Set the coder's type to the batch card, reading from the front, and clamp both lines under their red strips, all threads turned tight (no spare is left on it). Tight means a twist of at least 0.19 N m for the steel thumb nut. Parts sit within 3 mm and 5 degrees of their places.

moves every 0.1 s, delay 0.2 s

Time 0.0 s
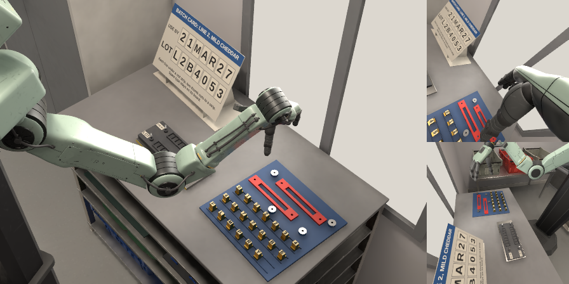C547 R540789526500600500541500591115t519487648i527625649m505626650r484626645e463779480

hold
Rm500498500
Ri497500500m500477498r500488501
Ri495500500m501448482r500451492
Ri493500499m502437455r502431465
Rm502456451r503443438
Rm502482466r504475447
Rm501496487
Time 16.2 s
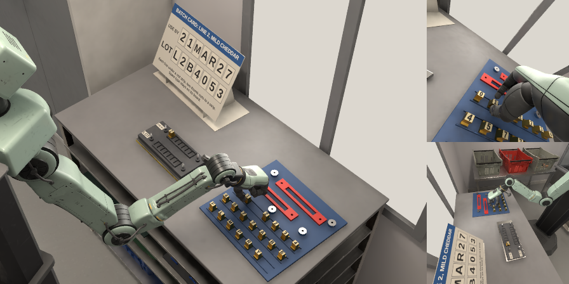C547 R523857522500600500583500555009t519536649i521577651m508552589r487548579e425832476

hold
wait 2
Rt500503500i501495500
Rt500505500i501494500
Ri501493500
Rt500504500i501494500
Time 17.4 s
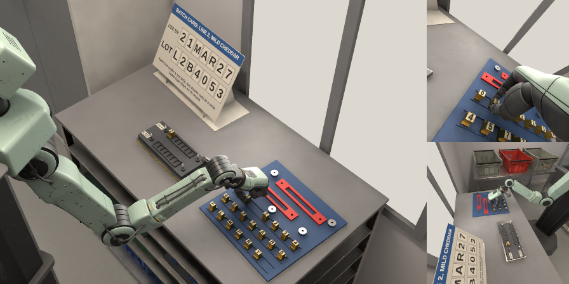C547 R523858522500600500583500555002t519540649i522569650m508553588r487548579e425832476

R500490500m500500496r500500497
R499479502m500500496r500500497
R496467504i502488496m500500496r500500497
R488462511501500501500m500500496r500501497
R479464521501499502500m500500496r500501497
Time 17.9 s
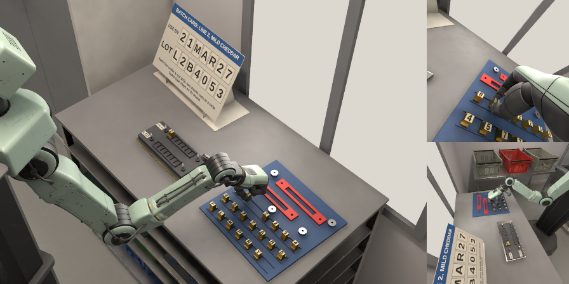C547 R523852523500600500583500555000t519541649i522569650m508553582r487548573e427831477

R471472530502499502500
R466481535502499502500m500501497r500501497
R463489537502499503500
R462494537503499503500
R462498537503499503500t502510497r500502499
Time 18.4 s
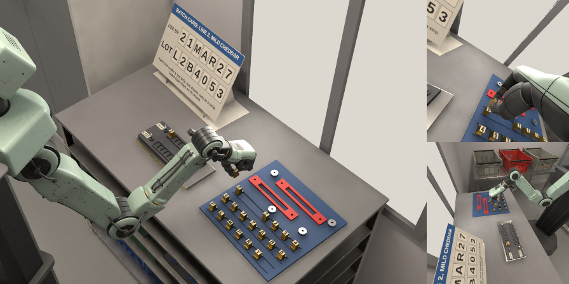C547 R508837538498600503583500556001t519541649i522569650m508553576r487550569e425831483

R463500537503499503500
R462500538503499503500
R462500538503499502500
R463501537503499502500
R463502537503499503500
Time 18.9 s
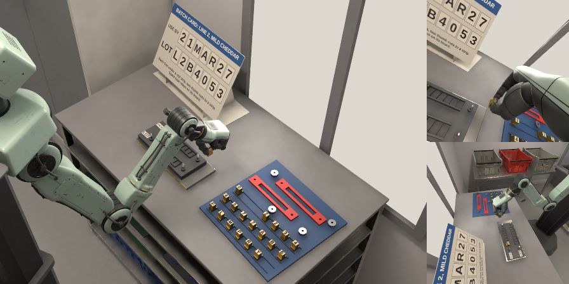C547 R487836559493599508582501557001t520541649i522569650m508554576r487552567e417832489

R463504536503499503500
R465506534503499502500
R470509530502499502500
R477511523502499502500
R485512515
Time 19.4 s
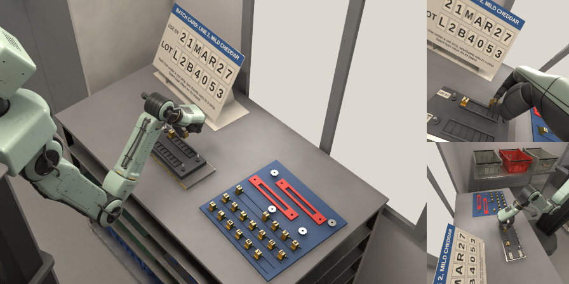C547 R466839580489599513581501559001t520541649i522569650m508554576r487552567e410832494

R492511507
R497507502
hold
hold
hold
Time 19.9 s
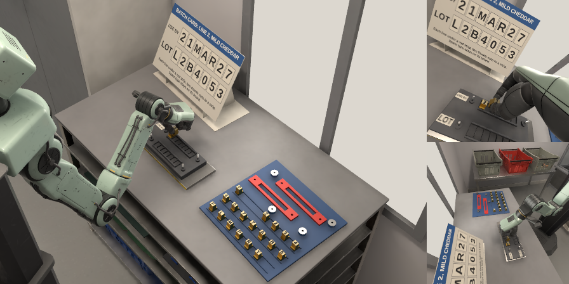C547 R462843585488598514581502559001t520541649i522569650m508554576r487552567e408833494

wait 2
R500506500
R500513500500501499500
R499515500
R498514500
R499509501
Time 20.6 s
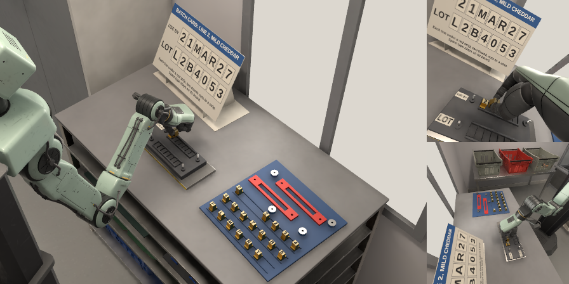C547 R462847585489598514581501558001t520541649i522569650m508554576r487552567e406834492

R500505500
R501502499500501499500
R501501499498501498500
R499501501495500496500
R498502503493500494500
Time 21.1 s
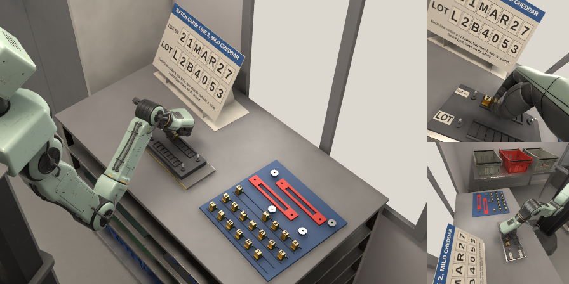C547 R462851585490599513582500558001t520541649i522569650m508554576r487552567e405834491

R497502504492500493500
R496502504492500493500
R497501502494500495500
hold
hold
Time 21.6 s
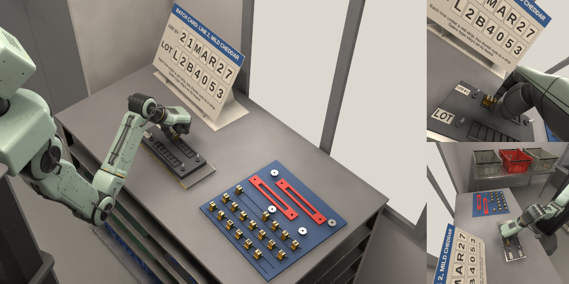C547 R461852586501600500582499558001t520541649i522569650m508554576r487552567e404833495

hold
hold
R500500500t501505498i501494498
Rt501500500i500499500
Rt500499500i500501500
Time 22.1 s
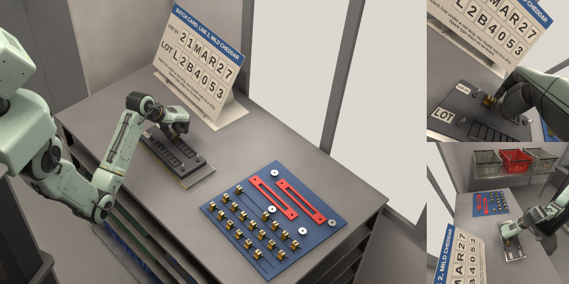C547 R461852586502600500582499558001t520541648i522569650m508554576r487552567e404833496

hold
Rt500499500i500501500
Rt500499500i500501500
Rt500495500i499505500m500500501r500500501
Rt500496500i499506499m500500502r500498505
Rt500498500i499504500m500499508r500497508
R500498500i499501500m500499505r500497508
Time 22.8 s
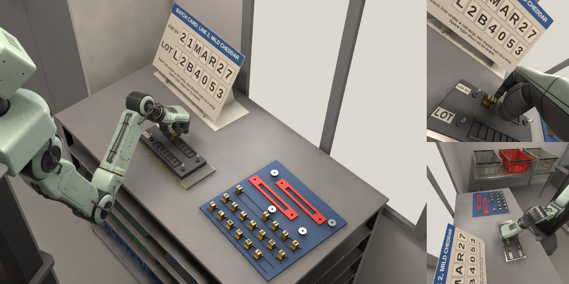C547 R461852586501600500582499558010t520536649i521576650m508554577r487550571e404833496

R500493500m499499508r500499506
R501486499m499500506r500500504
R505479492m500500506
R509476482
R516479469m500500502r500500501
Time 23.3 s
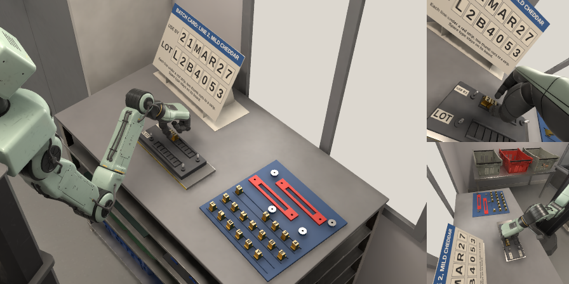C547 R462845583502600500582499558009t520536649i521576650m508552588r487549579e405832497

R522485459500500501500
R524491454
R524495452
R524498452
R525500453499501500500
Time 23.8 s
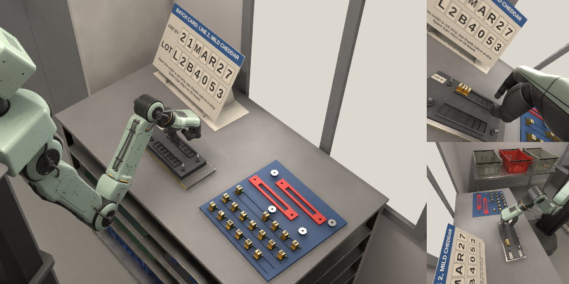C547 R473838562501600501581499558009t520536649i521576650m508552590r487549580e408835488

R525500453
R525500453
R525500453
R525501452
R524501452500501500500
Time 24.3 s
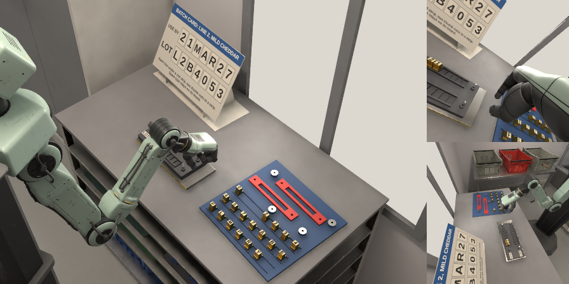C547 R487838533501600500582499558009t520536649i521576650m508552590r487549580e409836477

R524501453
R525504453499501500500
R525507454
R523511457
R520516461
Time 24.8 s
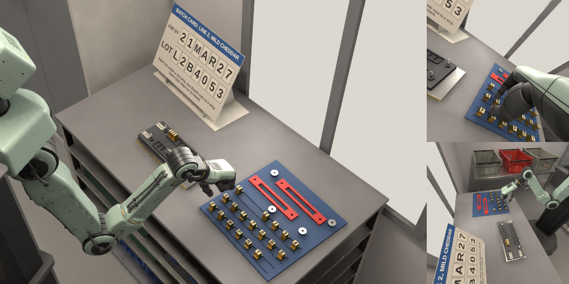C547 R501841507500600501582499557009t520536649i521576650m508552590r487549580e412836470

R515520471499501500500
R509521482
R504517491
R501511497
R500505500
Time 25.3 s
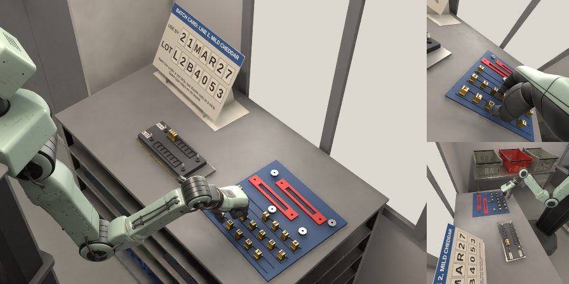C547 R506850495500600500583500556009t520536649i521576650m508552590r487549580e411837466

R500502500500500500500
hold
hold
hold
R502503502500501500500
R504507504
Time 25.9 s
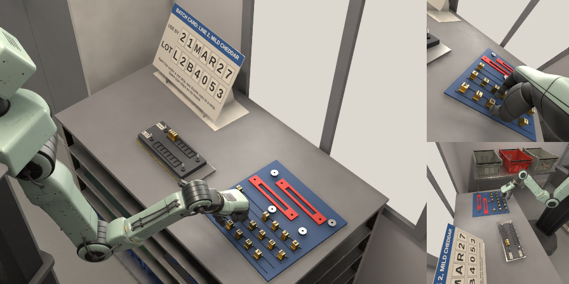C547 R507852495500600500583500556009t520536649i521576650m508552590r487549580e410837466

R504511504500501500500
R502513502
R500512500500501500500
R500507500
R500503500
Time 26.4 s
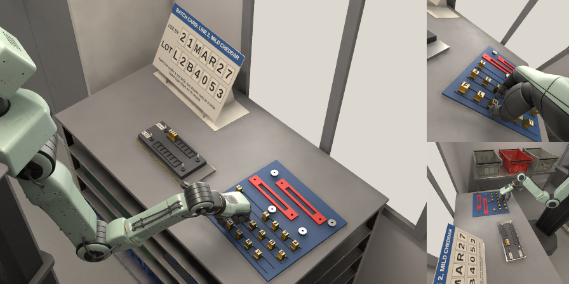C547 R508857497499600500584500554009t520536649i521576650m508552590r487549580e409837466

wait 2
R500500500
Rt499501500i500497500
Rt500505500i501494500
Rt500505500i501494500
Rt500505500i501494500
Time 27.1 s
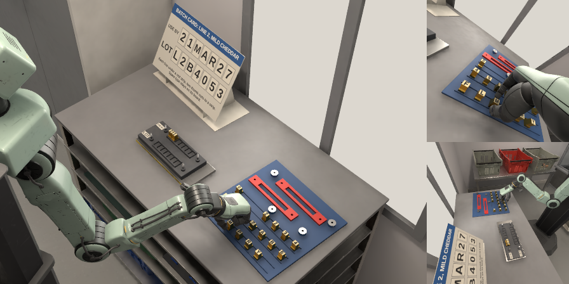C547 R508858497500600500584500554006t520537649i521574650m508552590r487549580e409837466

Rt500504500i500499500
Rt500501500i501496499
Rt500505498i501492497m500500498r500500498
Rt501509497i502488496m500499496r500500496
R500499500t501511496i502488496
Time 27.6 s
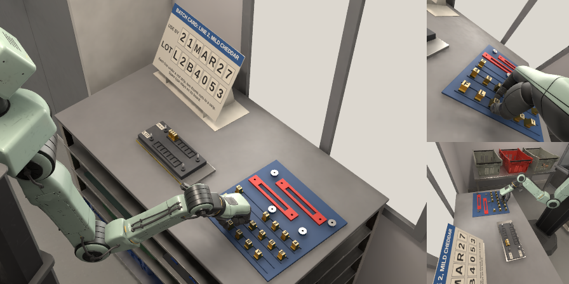C547 R508858497500600500584500554002t520540649i522570650m508552589r487549579e409837466

R500494500t501512496m500500496r500500496
R500486501t501511497m500500496r500500497
R499474503m500500496r500500497
R496464508m500500496r500501497
R490463519501500501500
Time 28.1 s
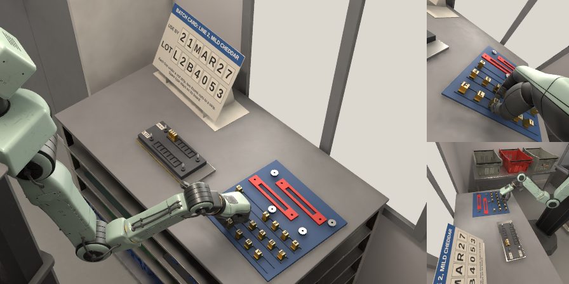C547 R508852497500600500584500554000t520541648i522569650m508552582r487549573e411837466

R485467530502499502500m500500496r500501497
R480476538502499502500
R477484543502499502500m500501497r500501497
R476491545502499502500
R476495545503499502500
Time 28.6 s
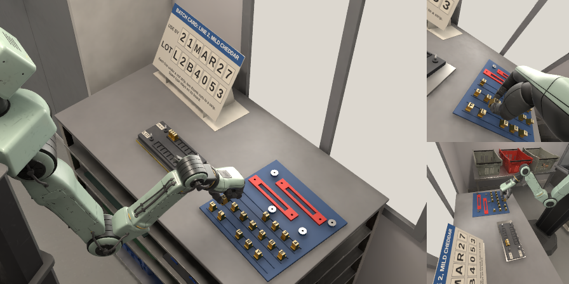C547 R500837511498600502584500555000t520541648i522569650m508552578r487550569e416835472

R476498545503499503500
R476499546503499503500
R476500546503499502500
R476500545503499502500
R476500545503499502500
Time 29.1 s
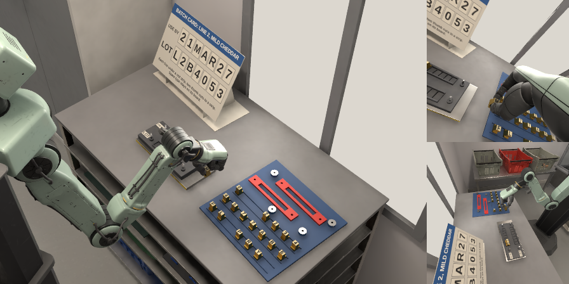C547 R486835540494600507583501556001t520541648i522569650m508553576r487551568e413835479

R476500546503499502500
R476501546503499502500
R476503545503499502500
R477506542503499502500
R479507538503499502500
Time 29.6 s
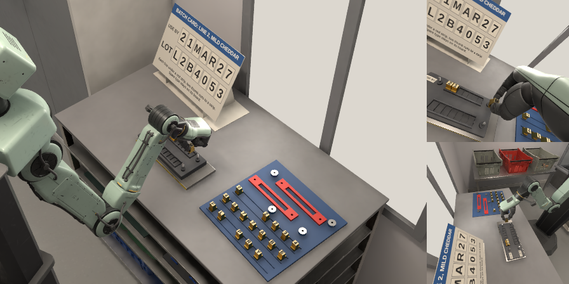C547 R473836565490599511582502558001t520541648i522569650m508553576r487551568e411834488

R483510531
R488512522502499501500
R494511512t502511497m500501499r500501499
R498508505
R500504501
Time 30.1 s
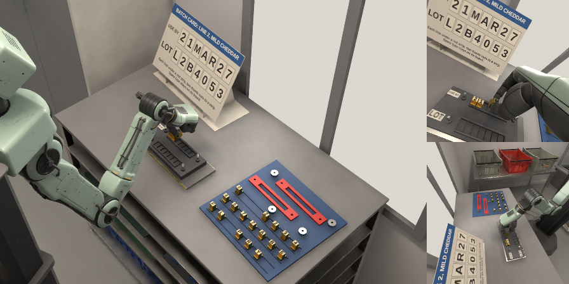C547 R464842581487598513581502559001t520541648i522569650m508553576r487551568e409833493

hold
R500500500501500500500
R500500500
hold
hold
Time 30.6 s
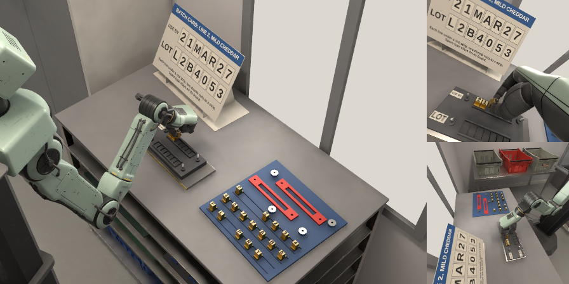C547 R464843581487598515581502559001t520541648i522569650m508554576r487552567e409833492

R500506500500501499500
R500513500500502499500
R499515501
R499513502
R500509501
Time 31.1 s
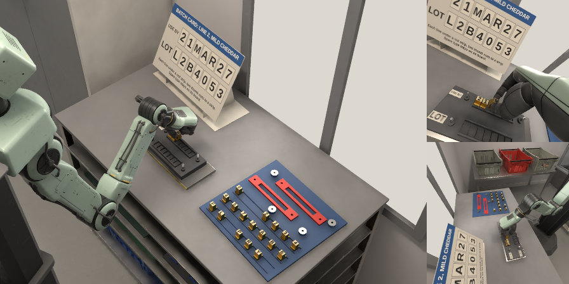C547 R464847581488598515582501558001t520541648i522569650m508554576r487552567e407834490

R500505499
R500502499499500499500
R501502499498500498500
R500501501496500496500
R497501503493500493500
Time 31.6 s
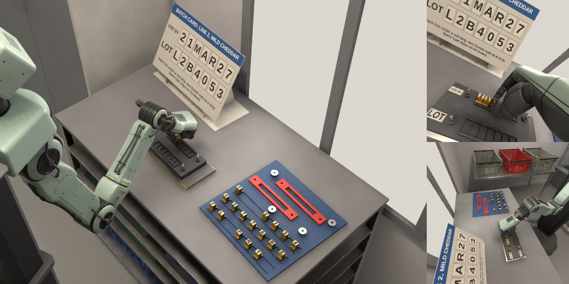C547 R464850581489598514582501558001t520541648i522569650m508554576r487552567e406835489

R496502504491500492500
R496502504492500493500
R497501503495500496500
hold
hold
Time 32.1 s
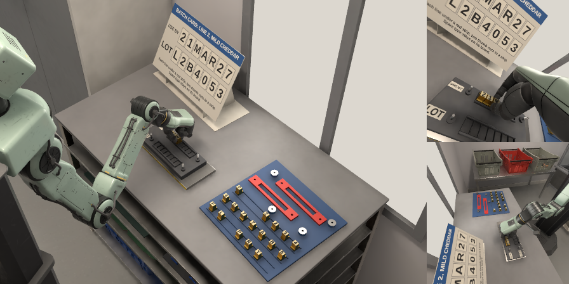C547 R463852582501600500582499557001t520541648i522569650m508554576r487552567e405834493

R500500500
hold
hold
Rt501506498i500494498
R500499500t500501500i500499500
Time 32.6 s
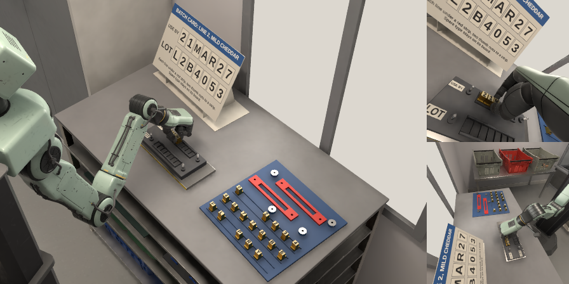C547 R463852583501600500582499558001t520541648i522569650m508554576r487552567e405834493

Rt500499500i500501500
hold
Rt500499500i500501500
Rt500499500
Rt501496500i500504500
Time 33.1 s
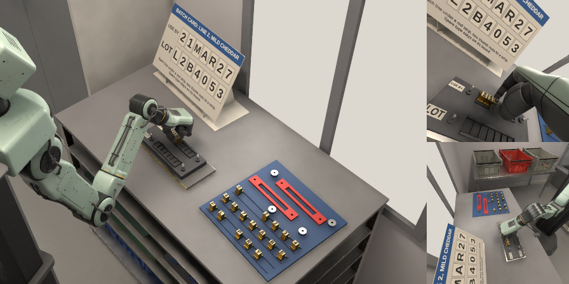C547 R463851583501600500582499558004t520539649i522571650m508554576r487552567e405834494

hold
Rt500498500i499504500m500500502r500499503
R500499500t499500500m500496505r500497507
R500493500m500500506r500497508
R501486498m500500505r500498507
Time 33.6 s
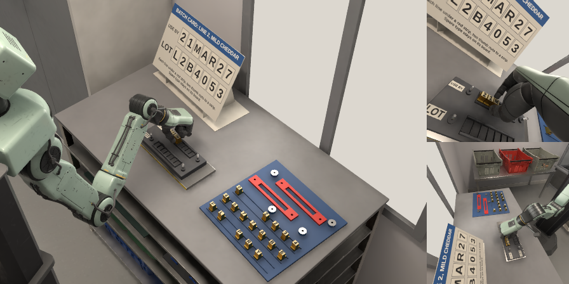C547 R463851583501600500582499558010t521536649i521576651m508554577r487551569e405834494

R506479491m500501508r500500505
R513476482r500500504
R522479471m500500505
R529485461
R532491456m500500502
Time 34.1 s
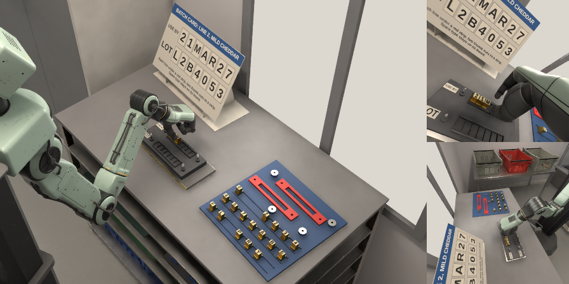C547 R467842577501600501582498558009t520536649i521576651m508552588r487548579e408833494

R532496455499501500500
R532499455
R532499455500501500500
R532500455
R532500455499501500500
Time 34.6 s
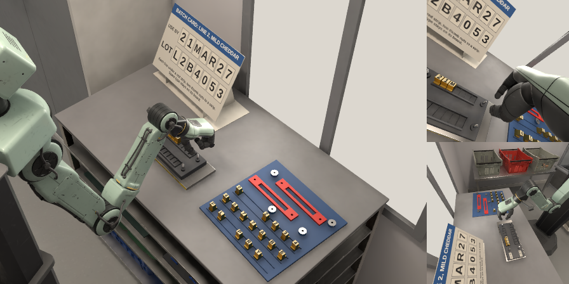C547 R485838552501600501582499557009t520536649i521576651m508552590r487548579e413834484

R532500456
R532500456
R532500456
R532500455499501500500
R532500455
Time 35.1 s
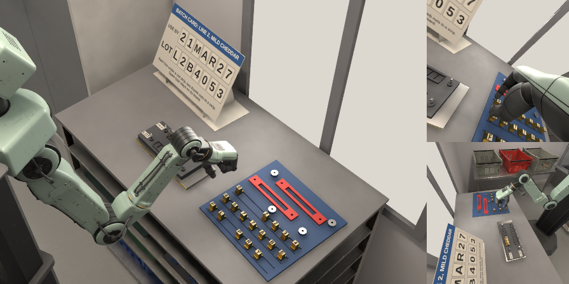C547 R502838527501600500583499556009t520536649i521576651m508552590r487548579e419834476

R532501455500501500500
R532504456
R531506456499501500500
R529511458
R527515462
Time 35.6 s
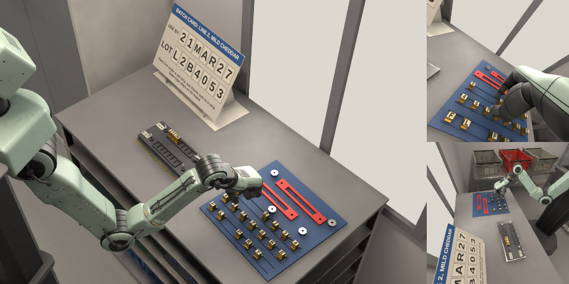C547 R521840500500600500583500555009t520536649i521576651m508552590r487548579e429831469

R520520472
R513521482
R506518492
R502512497
hold
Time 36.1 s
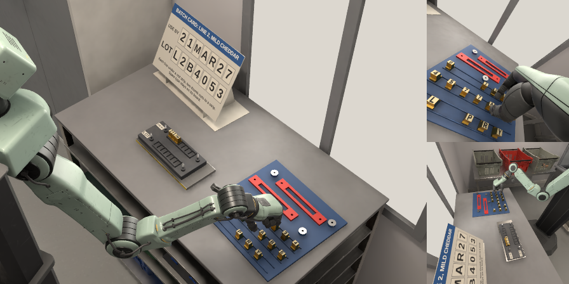C547 R531850486499600500583500555009t520536649i521576651m508552590r487548579e432830464

R500501500
hold
hold
hold
R502503502
R504507504
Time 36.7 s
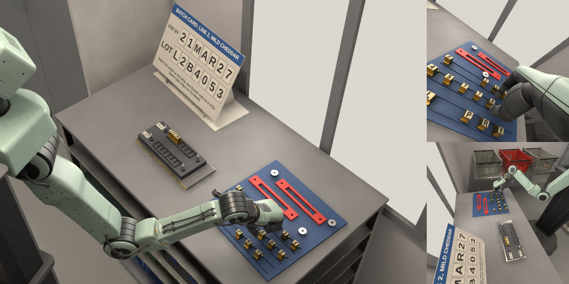C547 R531851486500600500584500555009t520536649i521576651m508552590r487548579e431830464

R504511504
R503514502
R501512501
R500508500
hold
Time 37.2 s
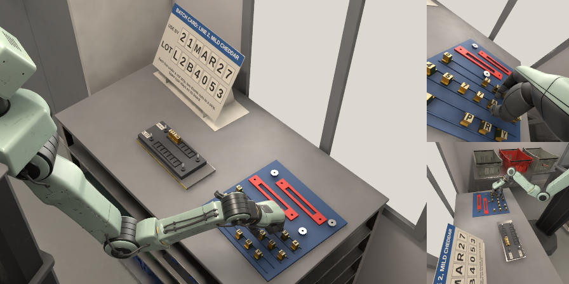C547 R533857487500600500584501555009t520536649i521576651m508552590r487548579e430831464

hold
hold
Rt499503500i500495500
Rt500505500i501493500
Rt500505500i501493500
Rt500505500i501493500
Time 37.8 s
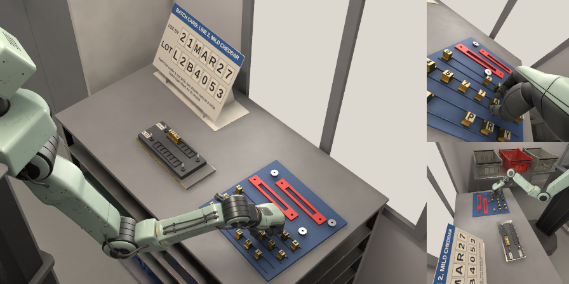C547 R533858487500600500584500555004t519539649i521572651m508552590r487548579e430831464

Rt500502499i500496499
Rt501506498i501493497m500500498r500500499
Rt501510496i502489495m500499496r500500496
Rt501512496i502489496
R500496500m500500496r500500496
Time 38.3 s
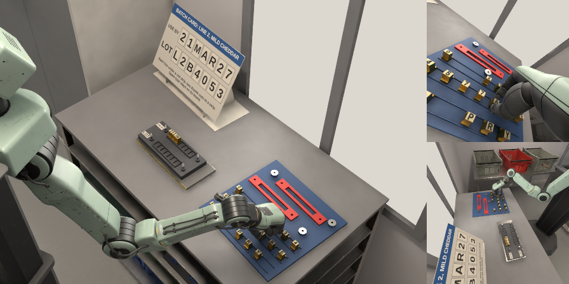C547 R533858487500600500584500555001t520540649i522569650m508552589r487548579e430831464

R500490500t501511497m500500496r500500497
R499479502m500500496r500500497
R496467505m500500496r500501497
R490461513501500501500
R482464524m500500496r500501497
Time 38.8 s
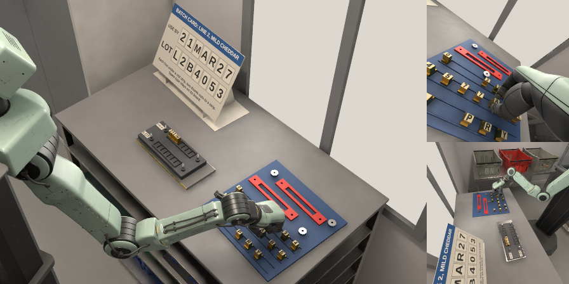C547 R532852488500600500584500555000t519541648i522569650m508552582r487548573e432830465

R476472534502499502500
R472481540i502488496m500501497r500501497
R469489542502500502500
R468494543503499503500
R469497543m500501499r500502499
